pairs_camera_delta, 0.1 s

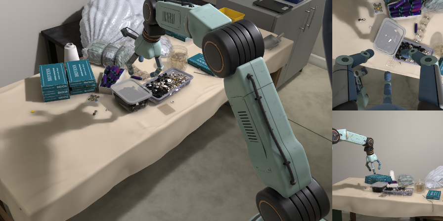R -86 -150 1151, -25 56 79, 79 -35 50, 70, tips 0 -43 146, 37 21 146, -37 21 146. Camera 796, 7 -79 -62

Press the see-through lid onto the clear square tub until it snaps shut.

done
